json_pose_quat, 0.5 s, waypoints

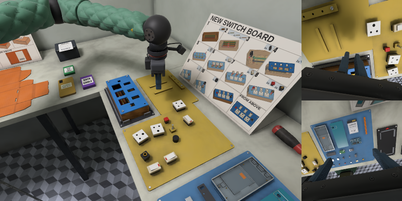R 703 -314 233, 0 0 -100, 0 -100 0, 110. L 695 242 84, 0 0 -100, -44 -90 1, 16. Base. Camera 459 -242 489, 28 69 -67, 90 -42 -6
{"right": {"position": [0.703, -0.314, 0.233], "rotation": [0.000, -1.000, 0.000, 0.001], "gripper": 0.110}, "left": {"position": [0.695, 0.242, 0.084], "rotation": [0.003, 0.974, -0.228, -0.001], "gripper": 0.016}, "base": [0.000, 0.000, 0.000]}

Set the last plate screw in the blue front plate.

{"right": {"position": [0.704, -0.315, 0.233]}, "left": {"position": [0.817, 0.268, 0.058], "rotation": [0.002, 1.000, -0.027, 0.002]}}
